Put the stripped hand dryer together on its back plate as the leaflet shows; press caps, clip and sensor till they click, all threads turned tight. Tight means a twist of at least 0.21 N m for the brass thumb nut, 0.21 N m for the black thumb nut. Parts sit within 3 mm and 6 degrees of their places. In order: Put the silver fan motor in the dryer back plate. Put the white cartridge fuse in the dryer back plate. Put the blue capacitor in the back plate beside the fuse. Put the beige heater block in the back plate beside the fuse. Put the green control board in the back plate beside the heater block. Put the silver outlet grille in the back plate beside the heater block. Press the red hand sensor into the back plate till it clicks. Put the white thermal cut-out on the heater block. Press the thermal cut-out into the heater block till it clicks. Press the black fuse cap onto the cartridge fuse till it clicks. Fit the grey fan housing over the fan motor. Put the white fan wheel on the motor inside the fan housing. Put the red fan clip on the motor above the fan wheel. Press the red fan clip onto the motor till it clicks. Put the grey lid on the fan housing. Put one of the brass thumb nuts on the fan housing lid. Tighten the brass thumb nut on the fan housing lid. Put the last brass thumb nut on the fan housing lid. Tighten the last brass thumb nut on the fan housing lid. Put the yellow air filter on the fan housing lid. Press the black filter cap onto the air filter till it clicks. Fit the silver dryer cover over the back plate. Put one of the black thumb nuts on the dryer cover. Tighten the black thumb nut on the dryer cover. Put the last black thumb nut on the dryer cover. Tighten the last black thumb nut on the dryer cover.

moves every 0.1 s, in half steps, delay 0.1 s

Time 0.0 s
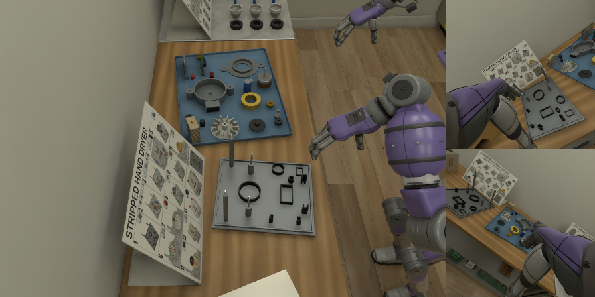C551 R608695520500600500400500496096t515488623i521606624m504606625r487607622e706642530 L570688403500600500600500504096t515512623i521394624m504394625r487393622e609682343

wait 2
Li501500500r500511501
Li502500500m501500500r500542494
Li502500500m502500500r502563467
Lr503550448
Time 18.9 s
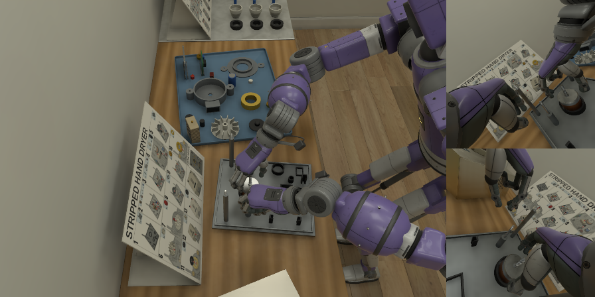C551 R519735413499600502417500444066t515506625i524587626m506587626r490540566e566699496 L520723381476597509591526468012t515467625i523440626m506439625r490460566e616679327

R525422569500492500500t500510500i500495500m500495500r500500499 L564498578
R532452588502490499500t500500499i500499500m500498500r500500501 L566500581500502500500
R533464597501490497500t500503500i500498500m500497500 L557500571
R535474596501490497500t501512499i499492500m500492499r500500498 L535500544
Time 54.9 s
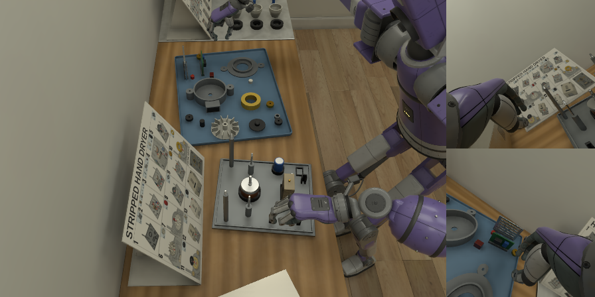C551 R494726570500600500400500499028t515526624i524569625m506569625r490540566e592667575 L535713365443582500582557501012t515467625i523440626m506439625r490460566e651687333

B504493532
B502496516
hold
hold
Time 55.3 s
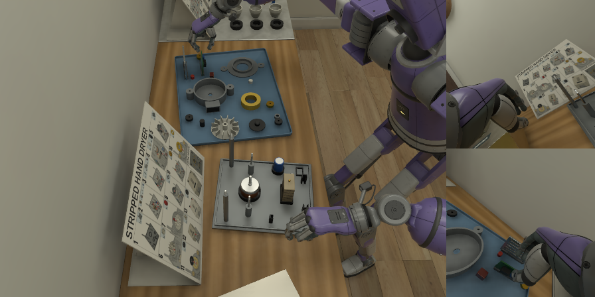C551 R481726556500600500401500489028t515526624i524569625m506569625r490540566e578667571 L542713357443582494582557509012t515467625i523440626m506439625r490460566e661687337

hold
hold
R493508493500498500500
R489514486
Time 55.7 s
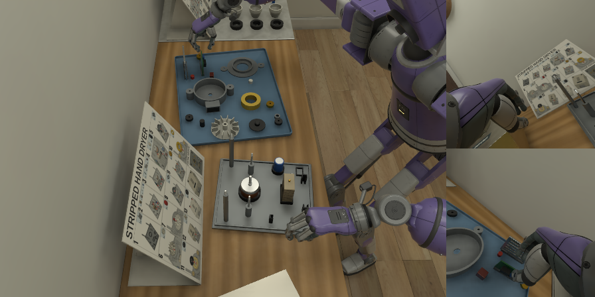C551 R481726557500600500401500489028t515526624i524569625m506569625r490540566e578667571 L542713357443582494582557509012t515467625i523440626m506439625r490460566e660687337

R489524486500498500500
R493526493
R498518497
hold
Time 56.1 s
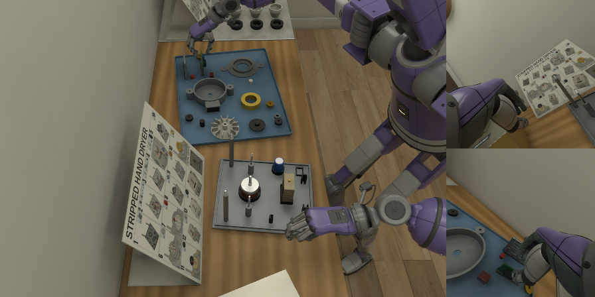C551 R479730554500600500401500487028t515526624i524569625m506569625r490540566e575667570 L542713357443582494582557509012t515467625i523440626m506439625r490460566e660687337

hold
hold
hold
R503516505
R507532507500498500500
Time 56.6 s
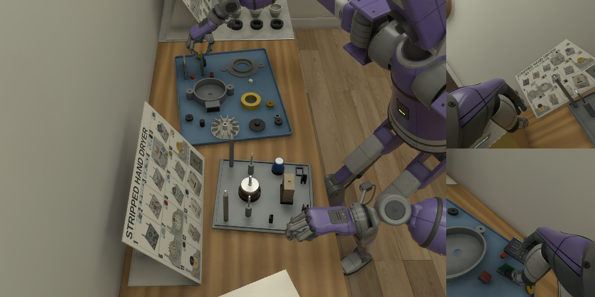C551 R479731554500600500401500487028t515526624i524569625m506569625r490540566e575667570 L542713357443582494582557509012t515467625i523440626m506439625r490460566e660687337

R508540509
R506540506
R504536502
R503530501
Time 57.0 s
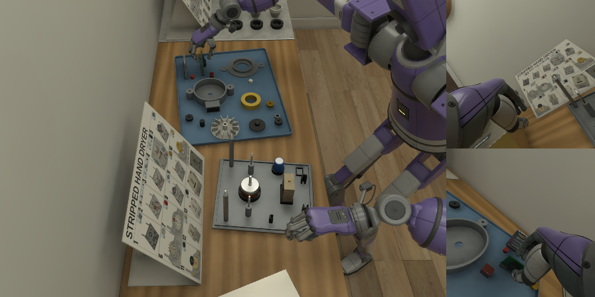C551 R480738556500600500401500487028t515526624i524569625m506569625r490540566e575667570 L542713357443582494582557509012t515467625i523440626m506439625r490460566e660687337

R500520500
hold
hold
Rt500501500i500498500m500498500
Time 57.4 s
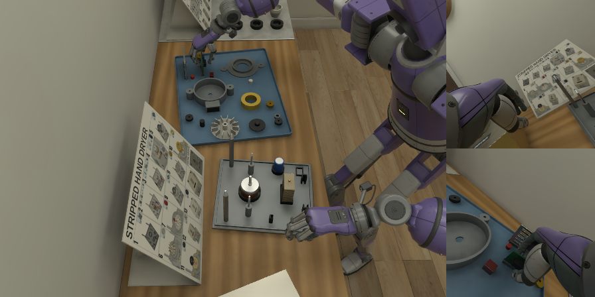C551 R481742556500600500401500487028t515526624i524569625m506569625r490540566e573668569 L542713357443582494582557509012t515467625i523440626m506439625r490460566e660687337

Rt500507500i500492500m500492500
Rt500510500i500489500m500489500
Rt500505500i500495500m500496500
Rt500503499i499499499m500499499r500500499
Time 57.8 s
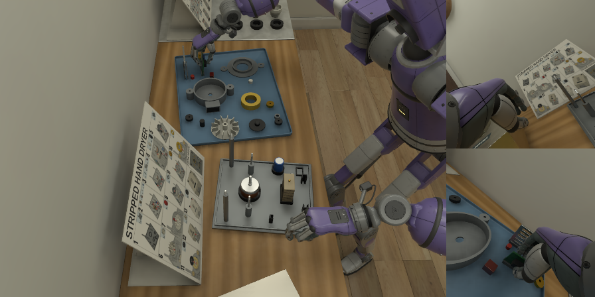C551 R481742556500600500401500487014t515532624i524561626m506561625r490540566e573668569 L542713357443582494582557509012t515467625i523440626m506439625r490460566e660687337

Rt501509497i499497498m500497498r500500497
Rt501515495i499493498m499493497
Rt501513496i499493498r500500497
Rt501513496i499492498m499493497r500500497
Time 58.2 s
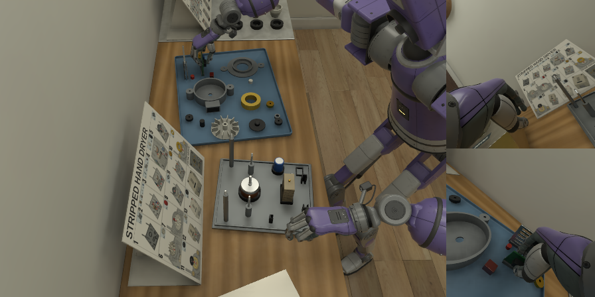C551 R481742556500600500401500487011t515534623i524561625m506561625r490540564e573668569 L542713357443582494582557509012t515467625i523440626m506439625r490460566e660687337

Rm500493497r500500497
Rr500500497
Rr500500497
hold
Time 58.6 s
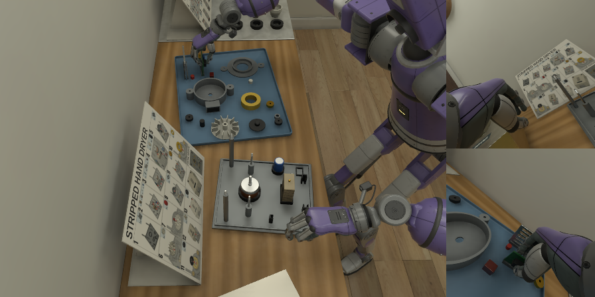C551 R481742556500600500401500487011t515534623i524560625m506560624r490540560e573668569 L542713357443582494582557509012t515467625i523440626m506439625r490460566e660687337

R500496500r500501498
R500472500
R503446493
R516432459500490500500r500501498
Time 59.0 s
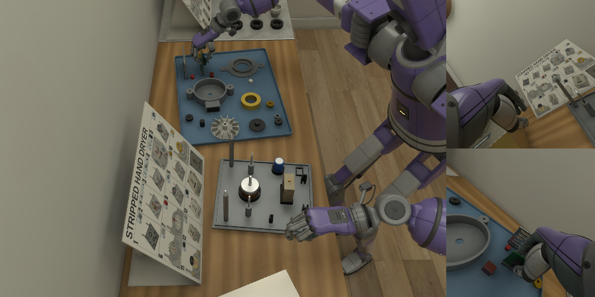C551 R481739556500600500401500487011t515534623i524560625m506560624r490541558e574668570 L542713357443582494582557509012t515467625i523440626m506439625r490460566e660687337

R533436418502480499500
R543448385502474499500e520498509
R548456375503472498500e509502504
R550460369502470499500e500502500
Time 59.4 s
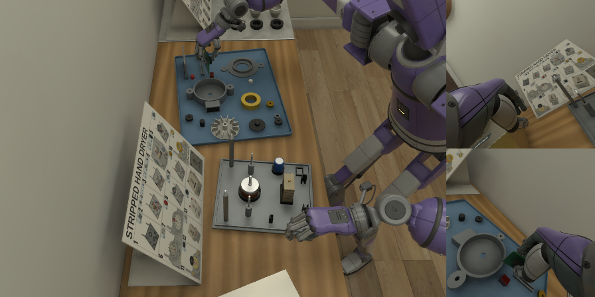C551 R487727538500600501404500473011t515534623i524560625m506560624r490542556e579666572 L542713357443582494582557509012t515467625i523440626m506439625r490460566e660687337

R552462365502468499500e488500496
R554462364502468499500e475502490
R552462365502470499500
R550466366502470499500
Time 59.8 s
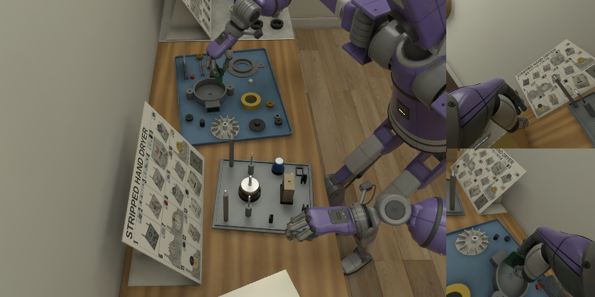C551 R498719512499600504412501453011t515534623i524560625m506560624r490542556e577666571 L542713357443582494582557509012t515467625i523440626m506439625r490460566e660687337

R552470365502468499500
R552476365503468498500
R553478362502468499500
R552482365502470499500
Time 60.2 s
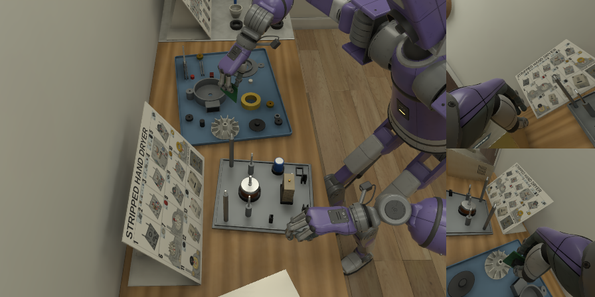C551 R509713484499600506424503435011t515534623i524560625m506560624r490542556e565667565 L542713357443582494582557509012t515467625i523440626m506439625r490460566e660687337

R552486365502470499500e412498428
R554492364502468499500e411496412
R554496364503468501500e413496396
R554500361501468502500e419500388
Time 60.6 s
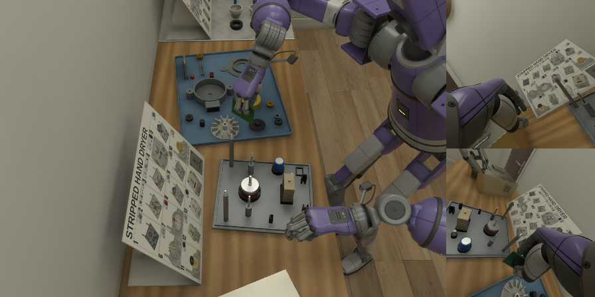C551 R520710457498600507440504420011t515534623i524560625m506560624r490542556e547667550 L542713357443582494582557509012t515467625i523440626m506439625r490460566e660687337

R553504362501470502500e429498377
R552508365500470500500
R554512364501468502500
R553516367501468502500
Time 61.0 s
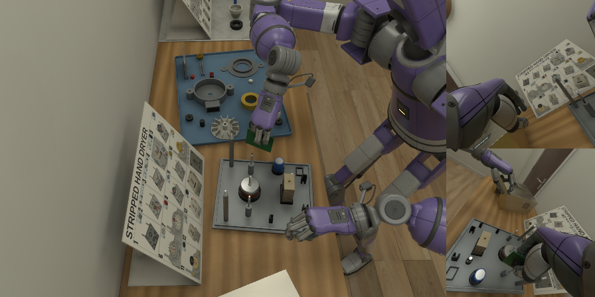C551 R530711429496600508458505409011t515534623i524560625m506560624r490542556e532666525 L542713357443582494582557509012t515467625i523440626m506439625r490460566e660687337

R554516364501468502500e479504362
R554516364501470502500e492500361
R551522368501470502500e504506365
R541548393501476502500e511526394
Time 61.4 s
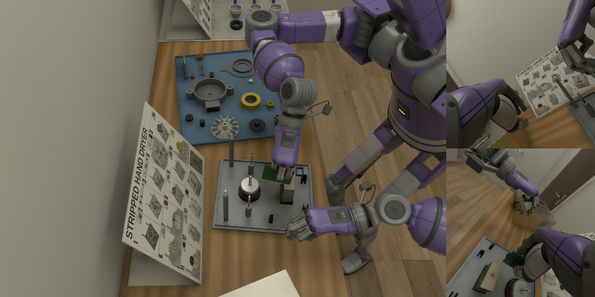C551 R541715401493599509479507402011t515534623i524560625m506560624r490542556e528667497 L542713357443582494582557509012t515467625i523440626m506439625r490460566e660687337

R528572425500482500500e513542428
R513578461e511546465
R503568486e507540489
R497542499
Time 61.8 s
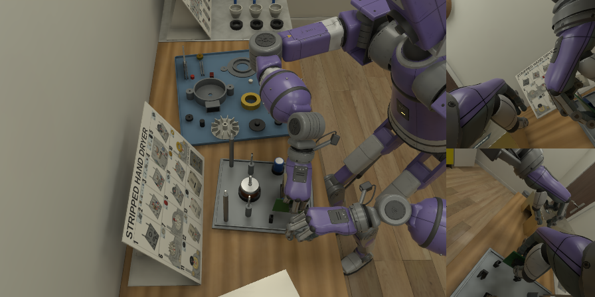C551 R547728387492599509490508401011t515534623i524560625m506560624r490542556e530674479 L542713357443582494582557509012t515467625i523440626m506439625r490460566e660687337

R498516504498500501500
hold
hold
hold
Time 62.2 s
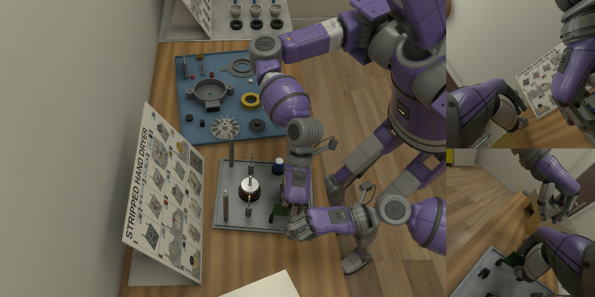C551 R547731388491599508490507401011t515534623i524560625m506560624r490542556e530677480 L542713357443582494582557509012t515467625i523440626m506439625r490460566e660687337

R497504502496502498500
R495508503494502494500
R497512502
R498510501
R502508499
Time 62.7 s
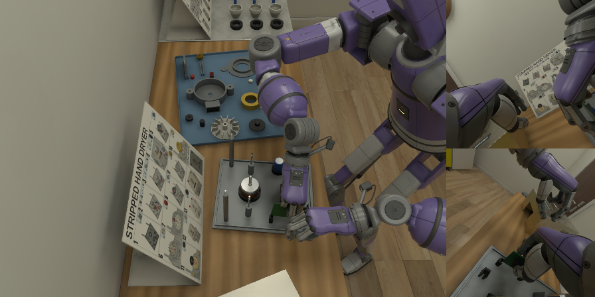C551 R546733388494600505489505401011t515534623i524560625m506560624r490542556e530679481 L542713357443582494582557509012t515467625i523440626m506439625r490460566e660687337

R504504500
hold
R503500501501500497500
R500502500500500496500
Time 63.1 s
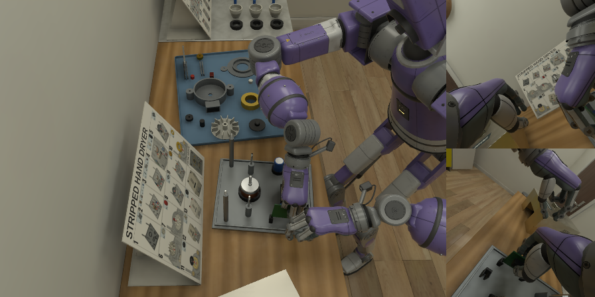C551 R547734388494600505489505401011t515534623i524560625m506560624r490542556e530680481 L542713357443582494582557509012t515467625i523440626m506439625r490460566e660687337

R497502499498500494500
R494502502499500491500
R493502500499500491500
hold
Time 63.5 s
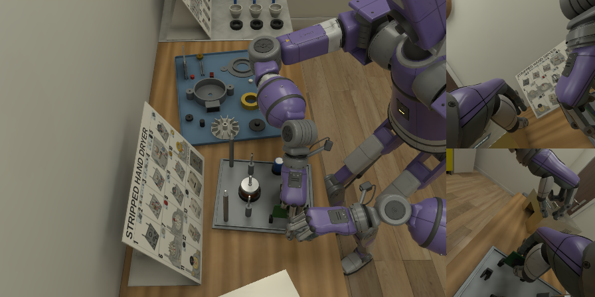C551 R547734388498600505490505401011t515534623i524560625m506560624r490542556e530680482 L542713357443582494582557509012t515467625i523440626m506439625r490460566e660687337

R497504499
hold
R498502501
hold
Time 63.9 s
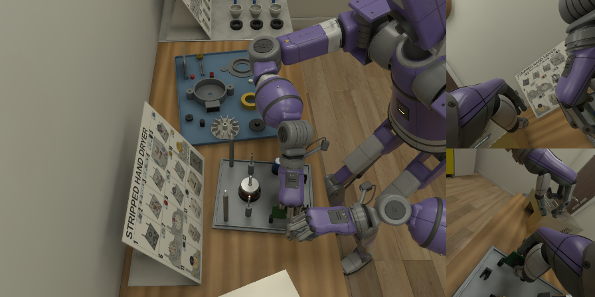C551 R546735388501600505490505401011t515534623i524560625m506560624r490542556e530681483 L542713357443582494582557509012t515467625i523440626m506439625r490460566e660687337

hold
hold
R500510500
R500518500
R500524500
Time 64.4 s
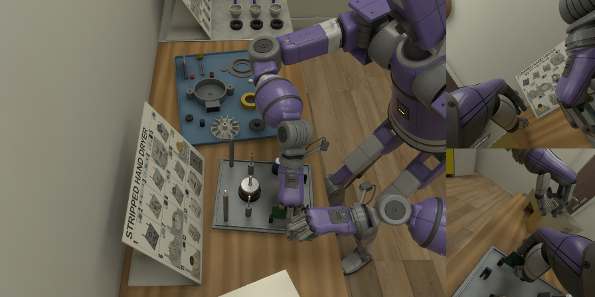C551 R546735388500600505490505401011t515534623i524560625m506560624r490542556e530681483 L542713357443582494582557509012t515467625i523440626m506439625r490460566e660687337

R500524500
R500520500
R500512500
R500506500
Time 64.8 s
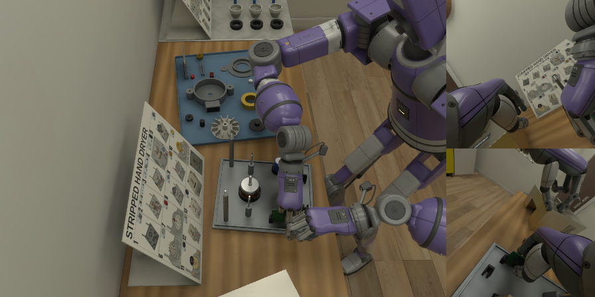C551 R546740388501600505490505401011t515534623i524560625m506560624r490542556e531684483 L542713357443582494582557509012t515467625i523440626m506439625r490460566e660687337

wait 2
Rt501507498i499496499m500497499
Rt501500500i500499500m500499500
Rt500499500i500501500m500501500
Rt500499500i500502500m500502500
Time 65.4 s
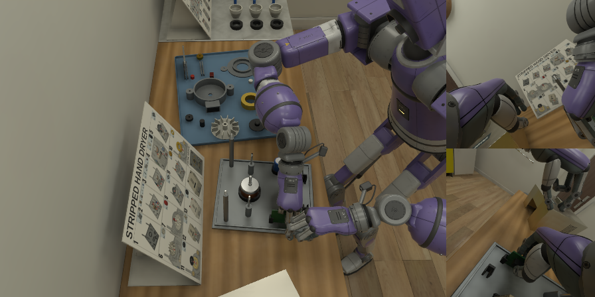C551 R546741388500600505490505401012t515533624i524560625m507561625r490542556e531684483 L542713357443582494582557509012t515467625i523440626m506439625r490460566e660687337

Rt500499500i500503500m500503500
Rt500498500i500503500m500503500
Rt500497500i500504500m500503500r500500501
Rt500496500m500503500r500499505
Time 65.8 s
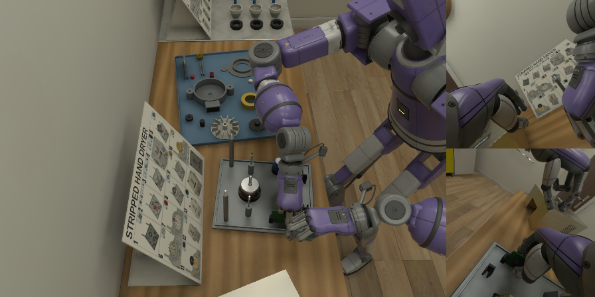C551 R546741388500600505490505401017t515531624i524563625m507564625r490542556e531684483 L542713357443582494582557509012t515467625i523440626m506439625r490460566e660687337

R500500500i500503500r500498506
Rr500498506
R500486500m500501500r500499505
R500462500t500499500r500500504e494474499
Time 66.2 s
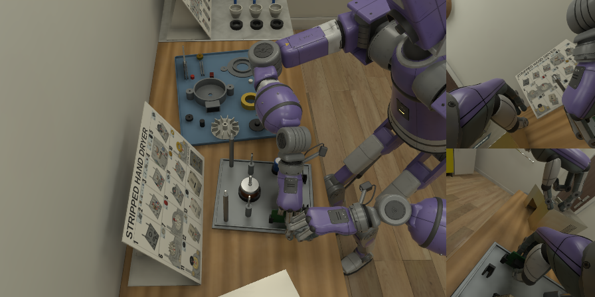C551 R546741388500600505490505401024t515528624i524567625m507566625r490540561e531684483 L542713357443582494582557509012t515467625i523440626m506439625r490460566e660687337

R496440509500502500500t500499501e491462508 L504502510500504500500
R492430524500506500500e489458524 L509504525500514500500
R481438557499514498500t500501500i500499500e488468555 L514510548500524500500
R468458596500522500500t500501500e488476597 L520518568500534500500
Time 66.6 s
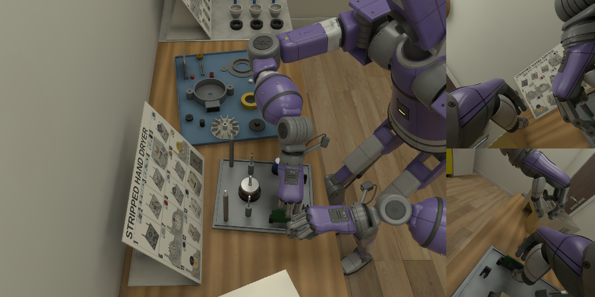C551 R545731390500600505488505401026t515526624i524567625m507567625r490540566e529678485 L543713359443582496582557506012t515467625i523440626m506439625r490460566e661686337

R459478626500528500500e495484624 L521528579500540500500
R457484634500530500500e506486633 L523534578500542500500
R458486636500530500500m500499500e519486635 L521536567500536500500
R456484637500530500500 L516532551500528500500
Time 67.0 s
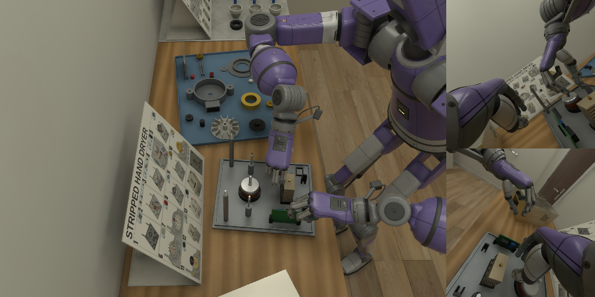C551 R538724412501600503471504404024t515527624i524566625m507567625r490540566e528674508 L547718374444582510580557484012t515467625i523440626m506439625r490460566e662685337

R455486635500530500500 L509522532502518499500
R456488632502530499500 L502510515
R453488632502532499500t500503499i500499500
R450488631500530500500t501507498i499497499m500498499r500500499 L501500502
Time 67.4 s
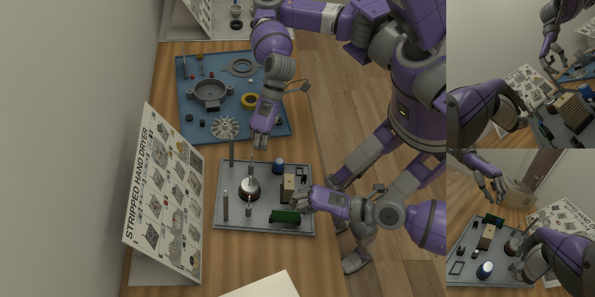C551 R529721440501600502451503413024t515527624i524566625m507566625r490540566e537672535 L549723382446582519577557473012t515467625i523440626m506439625r490460566e661685336

R444488632500530500500t500501500i499500500m500500501r500500501
R440490630500530500500t500503500i500499500m500499500r500500499
R438490627500530500500t500498501i500501501m500501501r500500501
R437492625500528500500t500504499i500498499m500498499r500500499
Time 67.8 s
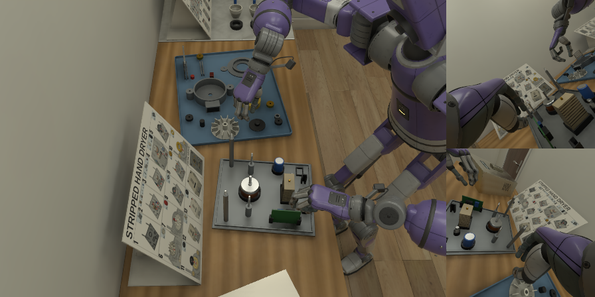C551 R518719466502600501433502425020t515531624i523565625m507566625r490540566e554669556 L549723383446582519577557473012t515467625i523440626m506439625r490460566e661685336

R434492624501528502500t500497500i501500500m500499500r500500501
R432492621501528502500
R431494619500528500500t500499500i500501500
R426496623500528500500t500506499i499498499m500498499r500500498
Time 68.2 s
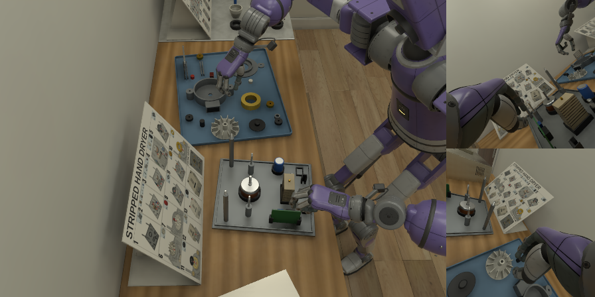C551 R505717491501600501420502440020t515530624i524565625m507565625r490540566e567667566 L549723382446582519577557473012t515467625i523440626m506439625r490460566e661685336

R424496619501528502500t500500501i499500500m499500500r499500500
R422496616501526502500t500504499i500498500m500498499r500500499e507506503 Le498500501
R424496615501526502500t500497501i500503501m500501501r500500501
R419494618501528502500t500503499i501500500m500499500r501500500
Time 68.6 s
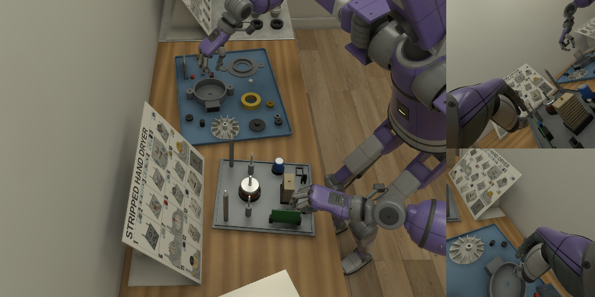C551 R491716513501600500411501455017t515532624i523564625m506564625r490540565e572666569 L549723382446582519578557473012t515467625i523440626m506439625r490460566e661685336

R422498616501528502500t500497501m500500501r500500501
R423498613501526502500t500501500i500499500m500499500
R423500613501526502500t500497501
R425506606501526502500i500499500
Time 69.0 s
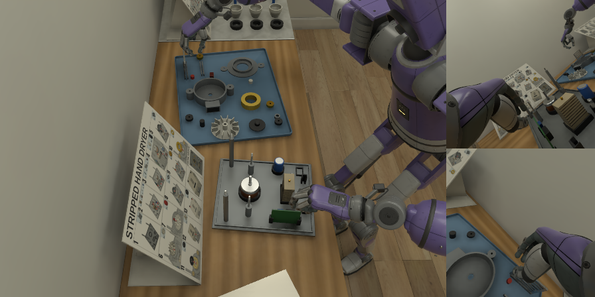C551 R473715540501600499403501475017t515532624i524564625m506563625r490540566e567667566 L549723382446582519578557473012t515467625i523440626m506439625r490460566e661685336

R444520580502520503500i500499500
R471540540
R492542510
R500524500
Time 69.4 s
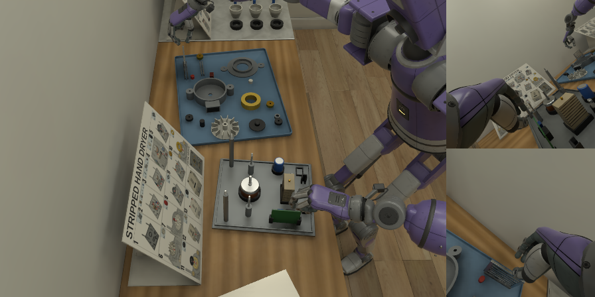C551 R462719556500600499401500488018t515530624i524563625m506563625r490540566e560668561 L549723382446582519578557473012t515467625i523440626m506439625r490460566e661685336

hold
R500502500
hold
hold
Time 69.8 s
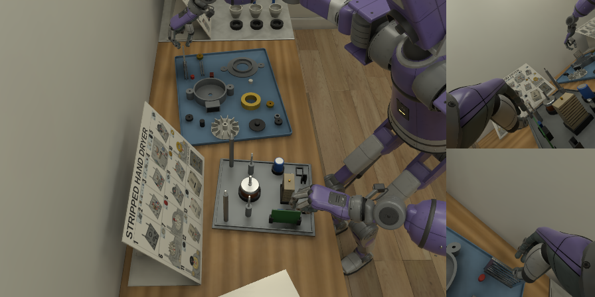C551 R462722557500600500401500488018t515530624i524563625m506563625r490540566e560669561 L549723382446582519578557473012t515467625i523440626m506439625r490460566e661685336

R499500498
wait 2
R499516498
R501532497
R501540497499500498500
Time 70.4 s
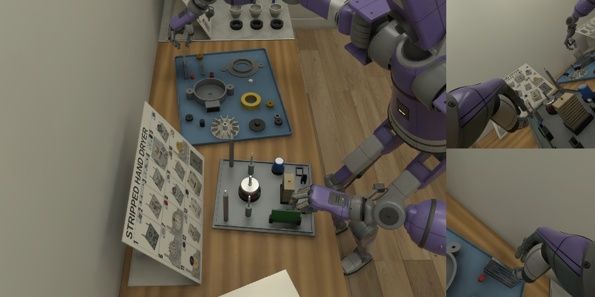C551 R462723556500600500401500488018t515530624i524563625m506563625r490540566e559669561 L549723382446582519578557473012t515467625i523440626m506439625r490460566e661685336

R502538499
R500534500
R500530500
R500520500
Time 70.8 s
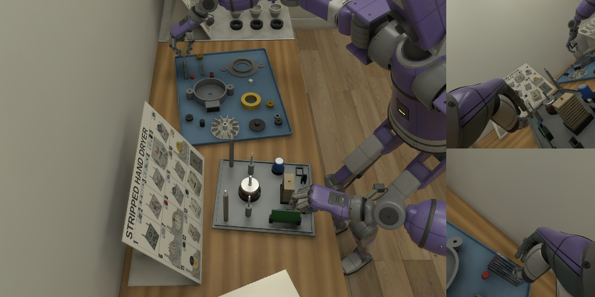C551 R462731556501600500401500488018t515530624i524563625m506563625r490540566e558671560 L549723382446582519578557473012t515467625i523440626m506439625r490460566e661685336

hold
hold
Rt500503500i500498500m500498500
Rt500505500i500496500m500496500
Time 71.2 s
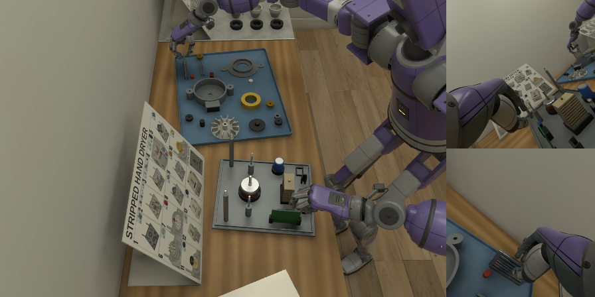C551 R462733556500600500401500488018t515530624i524563625m506563625r490540566e558671560 L549723382446582519578557473012t515467625i523440626m506439625r490460566e661685336

Rt500505500m500496500
Rt500505500i500496500m500496500
Rt500505500i500496500m500496500
Rt500505500i500496500m500496500
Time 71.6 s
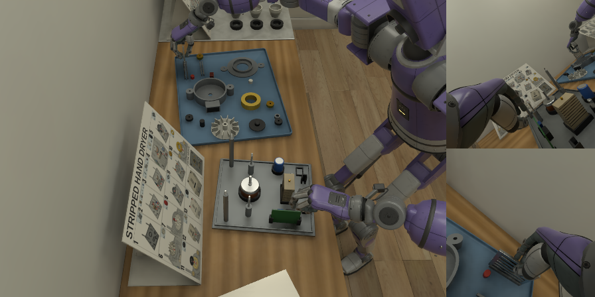C551 R462733556500600500401500488007t515536625i524558625m506558625r490540566e558671560 L549723382446582519578557473012t515467625i523440626m506439625r490460566e661685336

Rt500505500i500495500m500495500
Rt500500499i500497500m500501500
Rt500507497i499498499m500497498r500500499
Rt501515495i498496498m499495497r500500497
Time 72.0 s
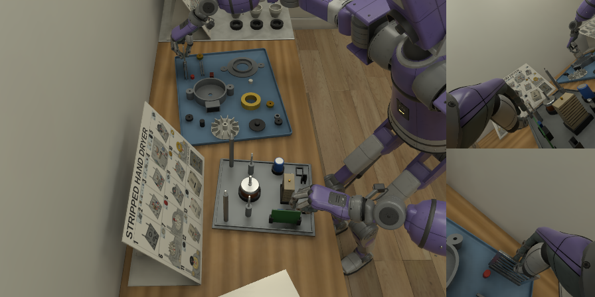C551 R462733556500600500401500488004t515537625i524555626m506556626r490540566e558671560 L549723382446582519578557473012t515467625i523440626m506439625r490460566e661685336

Rt502519493i498493497m499492496
Rr500500497
Ri499492497r500500497
hold
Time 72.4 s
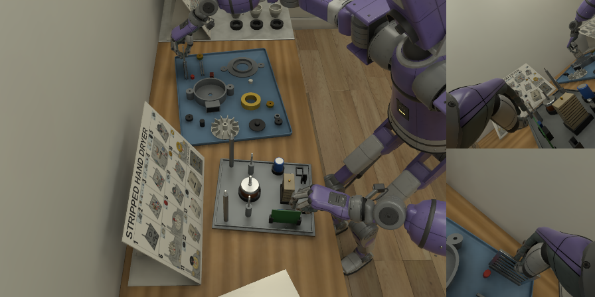C551 R462733556500600500401500488001t515540624i523556625m506556625r490540563e558671560 L549723382446582519578557473012t515467625i523440626m506439625r490460566e661685336

Rr500500497
R500496500
R500472500r500501497
R503446493500502500500
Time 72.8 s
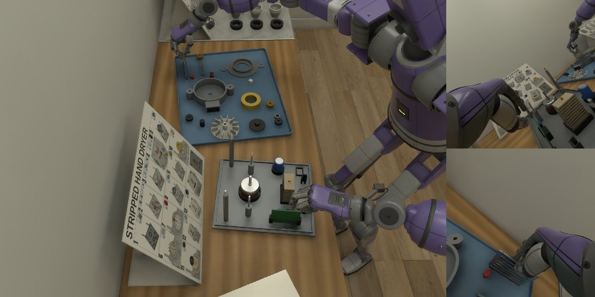C551 R462733556501600500401500488001t515540624i524556625m506556625r490540559e558671560 L549723382446582519578557473012t515467625i523440626m506439625r490460566e661685336

R519438459
R538446422500504500500r500501498
R551460394500504500500
R560468379497504499500
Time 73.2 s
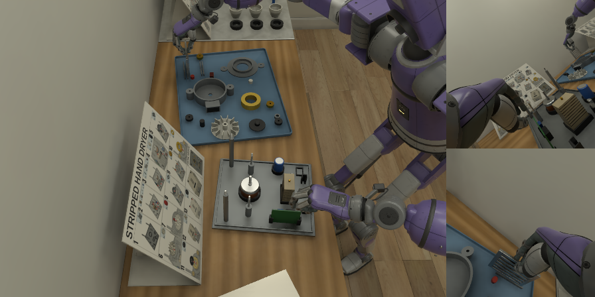C551 R467722546500600500401500490001t515540624i524556625m506556625r490542557e563668563 L549723382446582519578557473012t515467625i523440626m506439625r490460566e661685336

R563474372497504499500
R563476372497506499500
R562478373497506499500
R563480372498504497500
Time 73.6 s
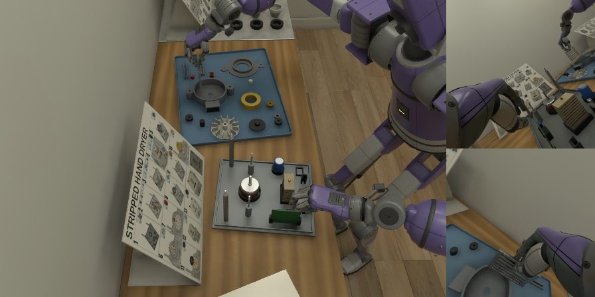C551 R480716520499600499400499494001t515540624i524556625m506556625r490542556e567667566 L549723382446582519578557473012t515467625i523440626m506439625r490460566e661685336

R566480376498504497500
R568480376499504498500t501515494i498491496r500501500e457500470 Le502500499
R572484378497506499500
R572482381
